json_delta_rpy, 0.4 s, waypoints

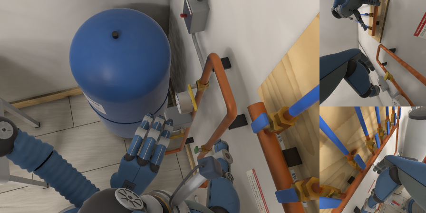R 540 -353 1469, 70 -8 -71, -40 -87 -30, 154, tips 26 -17 196, 37 167 199, 7 168 200, -22 168 194. L 630 -119 1147, 98 15 -11, -12 12 -99, 71, tips 27 -27 198, 36 -124 200, 7 -123 200, -22 -124 194. Camera 428 -232 2066, 27 16 -95, 51 -86 0

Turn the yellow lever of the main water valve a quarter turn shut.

{"right": {"position": {"x": -0.7, "y": 0.0, "z": -0.2}, "rotation": {"roll": -0.1, "pitch": 0.1, "yaw": -0.1}}, "left": {"position": {"x": -0.6, "y": 1.5, "z": -0.3}, "rotation": {"roll": -0.3, "pitch": -1.0, "yaw": 0.1}, "thumb": {"thumb_x": 0.1, "thumb_y": -0.1, "thumb_z": 0.0}, "index": {"index_x": 0.0, "index_y": 1.0, "index_z": 0.0}, "middle": {"middle_x": 0.2, "middle_y": -0.1, "middle_z": 0.1}, "ring": {"ring_x": 0.1, "ring_y": -0.1, "ring_z": -0.1}}}
